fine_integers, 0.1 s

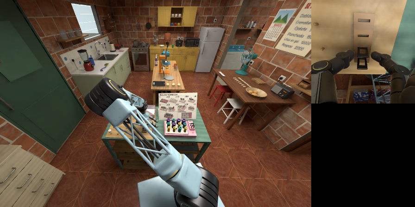R 677 116 933, -1 -3 -100, -31 -95 3, 37, tips 0 -32 176, 30 125 157, 0 29 178, -30 125 157. Base. Head -15 41. Camera 22 181 1765, 73 -20 -65, -27 -96 0
67664,11640,93280,30673,-4957,0,3704,0,-3152,17554,3034,12470,15678,0,2882,17782,-3035,12486,15664,0,0,0,-2684,7084

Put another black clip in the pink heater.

67668,11645,93297,30675,-4964,6,3059,0,-2701,17554,3034,12478,15670,0,2532,17782,-3034,12494,15656,-13,1,4,-2680,7085
